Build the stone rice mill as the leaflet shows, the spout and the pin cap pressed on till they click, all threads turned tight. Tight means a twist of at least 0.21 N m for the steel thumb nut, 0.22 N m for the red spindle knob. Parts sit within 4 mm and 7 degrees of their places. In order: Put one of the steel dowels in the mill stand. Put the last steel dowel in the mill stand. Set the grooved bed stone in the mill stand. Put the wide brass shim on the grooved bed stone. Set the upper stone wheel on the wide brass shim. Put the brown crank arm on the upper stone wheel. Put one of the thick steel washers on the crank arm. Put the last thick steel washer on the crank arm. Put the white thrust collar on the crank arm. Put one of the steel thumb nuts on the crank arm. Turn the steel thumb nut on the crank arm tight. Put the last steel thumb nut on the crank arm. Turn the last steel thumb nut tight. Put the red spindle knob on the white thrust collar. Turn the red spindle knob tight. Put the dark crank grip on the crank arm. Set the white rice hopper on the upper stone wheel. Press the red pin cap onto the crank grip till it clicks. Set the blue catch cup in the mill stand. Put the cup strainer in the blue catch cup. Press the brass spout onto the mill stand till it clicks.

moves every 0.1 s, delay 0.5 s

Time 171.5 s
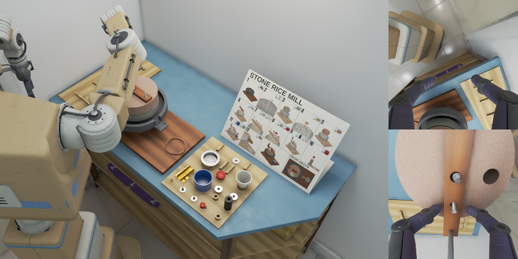C550 R433751529487599508435497424043t500470646i500529647e454670471 L354743500500600500461500592061t500539646i500461646e312647471

R528501450e544502469
R527506450e539505468
R525511451
R520515456
R514515466
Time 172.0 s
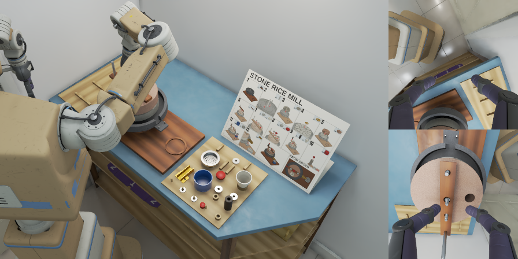C550 R447743508487599509435498424042t500470646i500529647e484660457 L354743500500600500461500592061t500539646i500461646e312647471

R510512476
R506507485499500500500
hold
hold
hold
